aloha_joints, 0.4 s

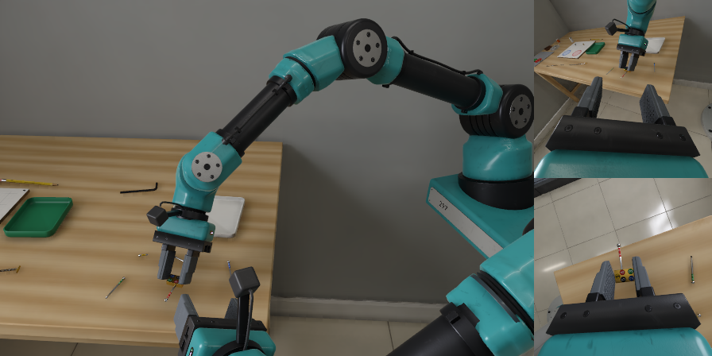R joints -12 63 61 19 31 115, 844 -14 83, 39 54 -74, 84 -53 6, 30. L joints 14 60 64 -119 -78 -150, 816 199 199, 11 -98 -19, -91 -2 -42, 60. Camera 866 622 664, -25 -81 -52, -95 30 -1
[0.239, 1.040, 1.112, -2.083, -1.367, -2.613, 0.63, -0.211, 1.104, 1.063, 0.335, 0.539, 1.998, 0.32]

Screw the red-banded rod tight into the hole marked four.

[0.239, 1.039, 1.114, -2.083, -1.364, -2.616, 0.63, -0.204, 1.177, 1.045, 0.181, 0.435, 2.318, 0.00]
